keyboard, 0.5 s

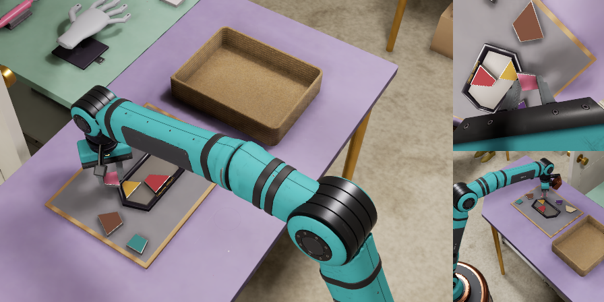R -253 1244 906, 0 100 0, -96 0 -28, 34. Camera 1301, 1 79 62, 100 -1 0

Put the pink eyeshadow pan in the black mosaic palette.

> d63 f5 w44 e38 x4
